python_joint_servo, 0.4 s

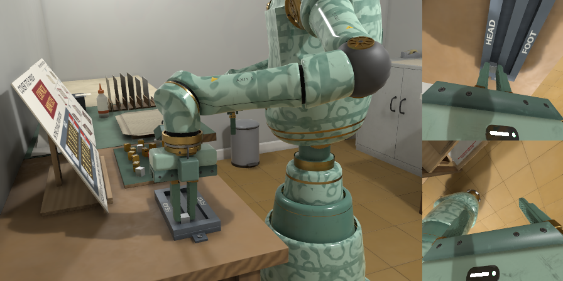R joints -28 53 7 113 74 -89 41, 250 -442 745, 0 1 -100, -1 -100 -1, 110. L joints -10 69 8 100 96 -98 -33, 355 534 856, 5 3 -100, -94 -35 -5, 16. Torso joints 338. Base. Camera 270 1151 1181, 5 -95 -29, -100 -4 -5
right.servo_j([-0.486, 0.919, 0.114, 1.965, 1.299, -1.553, 0.713])
right.gripper.move(0.110)
left.servo_j([-0.178, 1.198, 0.143, 1.748, 1.679, -1.716, -0.571])
left.gripper.move(0.016)
torso.move(0.338)
base.move(0.000, 0.000, 0.000)

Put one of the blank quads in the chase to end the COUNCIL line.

right.servo_j([-0.485, 0.919, 0.114, 1.966, 1.300, -1.554, 0.714])
left.servo_j([-0.082, 1.213, 0.047, 1.688, 1.731, -1.751, -0.580])
left.gripper.move(0.000)
